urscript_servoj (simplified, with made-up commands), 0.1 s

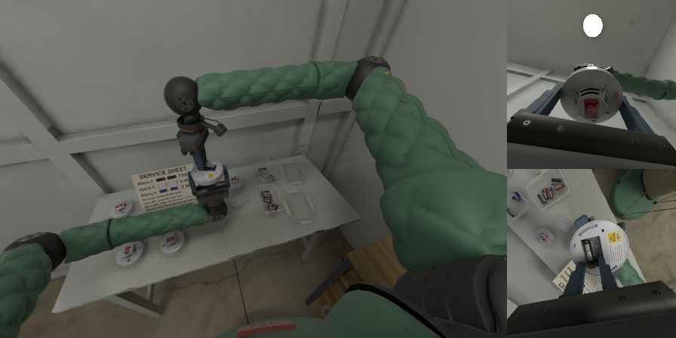R joints 99 31 -92 121 98 -89 20, 592 11 402, -1 0 -100, -94 34 1, 26. L joints 58 30 -96 110 -125 -100 -84, 568 -1 377, 0 0 100, 0 -100 0, 99. Torso joints 754. Base. Head -17 42. Camera 144 -25 760, 70 -22 -68, -29 -96 0
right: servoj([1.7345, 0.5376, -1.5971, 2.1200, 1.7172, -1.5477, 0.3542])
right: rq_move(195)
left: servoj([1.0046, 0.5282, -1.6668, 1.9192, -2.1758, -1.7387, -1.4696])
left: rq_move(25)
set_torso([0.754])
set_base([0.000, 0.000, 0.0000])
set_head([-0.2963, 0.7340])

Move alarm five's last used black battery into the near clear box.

right: servoj([1.7328, 0.5383, -1.5981, 2.1199, 1.7159, -1.5467, 0.3533])
right: rq_move(255)
left: servoj([1.0063, 0.5287, -1.6668, 1.9197, -2.1765, -1.7373, -1.4692])
left: rq_move(48)
set_base([0.000, 0.000, -0.0002])
set_head([-0.2942, 0.7335])
